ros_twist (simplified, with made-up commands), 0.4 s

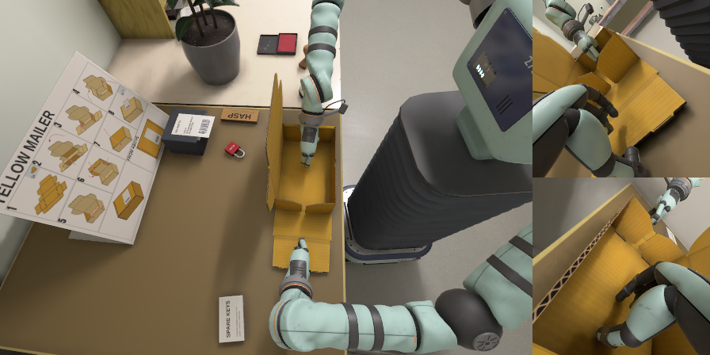R 428 -5 15, 0 0 -100, 31 95 0, 25, tips 12 12 105, 13 61 105, 5 36 61. L 480 280 13, -2 -17 -99, 11 98 -17, 28, tips 13 -11 90, 13 -68 91, 5 -37 62. Base. Camera 520 371 680, 5 -44 -90, -100 4 -7

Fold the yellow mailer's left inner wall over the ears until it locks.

right_twist: {linear: {x: 0.002, y: 0.010, z: 0.000}, angular: {x: 0.00, y: 0.00, z: 0.00}}
right_gripper: {position: 0.024}
right_thumb: {thumb_x: 0.000, thumb_y: 0.000, thumb_z: 0.000}
right_index: {index_x: 0.000, index_y: 0.000, index_z: 0.000}
right_middle: {middle_x: 0.000, middle_y: 0.000, middle_z: 0.000}
left_twist: {linear: {x: -0.005, y: -0.044, z: 0.051}, angular: {x: -0.38, y: 0.04, z: 0.00}}
left_gripper: {position: 0.029}
left_thumb: {thumb_x: 0.000, thumb_y: 0.000, thumb_z: 0.000}
left_index: {index_x: 0.000, index_y: 0.000, index_z: 0.000}
left_middle: {middle_x: 0.000, middle_y: 0.000, middle_z: 0.000}
cmd_vel: {linear: {x: 0.000, y: 0.000}, angular: {z: 0.000}}
